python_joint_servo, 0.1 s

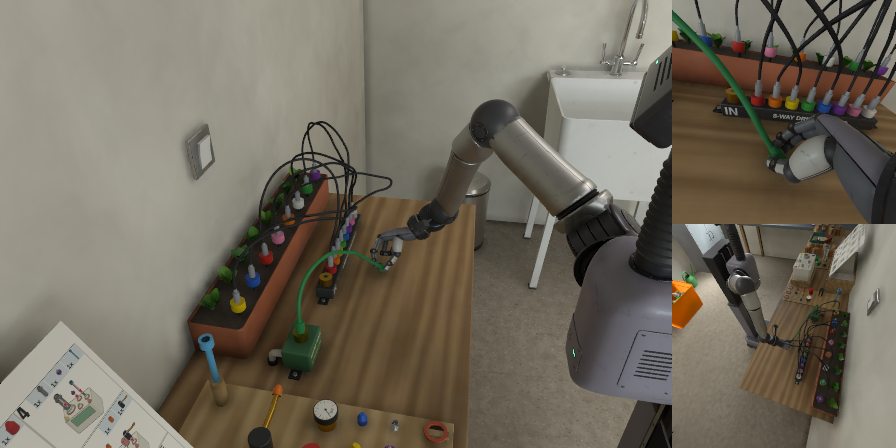R joints 131 29 -30 104 -74 48 81, 486 -342 29, 25 58 -78, 92 -40 0, 11, tips 13 26 104, 21 48 105, 5 51 105, -8 34 51. Torso joints 731. Base. Camera 327 625 808, 22 -80 -56, -97 -23 -5
arm.servo_j([2.286, 0.511, -0.520, 1.819, -1.290, 0.836, 1.413])
arm.gripper.move(0.011)
arm.move_thumb(0.013, 0.026, 0.104)
arm.move_index(0.021, 0.048, 0.105)
arm.move_middle(0.005, 0.051, 0.105)
arm.move_ring(-0.008, 0.034, 0.051)
torso.move(0.731)
base.move(0.000, 0.000, 0.000)

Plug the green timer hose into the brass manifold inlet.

arm.servo_j([2.289, 0.510, -0.519, 1.826, -1.278, 0.832, 1.409])
arm.gripper.move(0.000)
arm.move_thumb(0.016, 0.048, 0.095)
arm.move_index(0.018, 0.035, 0.100)
arm.move_middle(0.004, 0.039, 0.099)
